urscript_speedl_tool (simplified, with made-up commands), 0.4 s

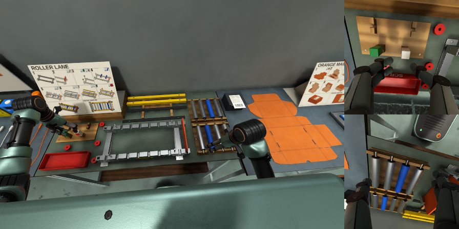R 247 601 231, -1 98 21, -92 7 -38, 126, tips 0 -75 146, 12 74 147, -12 74 147. L -562 630 310, 0 100 0, 99 0 11, 36, tips 0 27 145, 12 -26 146, -12 -26 147. Base. Camera 731, 0 83 56, 100 0 0

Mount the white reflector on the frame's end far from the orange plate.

right: speedl(in_tool([0.000, -0.001, 0.000, 0.00, 0.00, 0.00]), a=5)
right: rq_move(0)
right: set_thumb([0.000, 0.000, 0.000])
right: set_index([0.000, 0.000, 0.000])
right: set_middle([0.000, 0.000, 0.000])
left: speedl(in_tool([-0.001, 0.000, 0.016, 0.01, 0.00, 0.02]), a=5)
left: rq_move(183)
left: set_thumb([0.000, 0.000, 0.000])
left: set_index([0.000, 0.000, 0.000])
left: set_middle([0.000, 0.000, 0.000])
set_base([0.000, 0.000, 0.000])
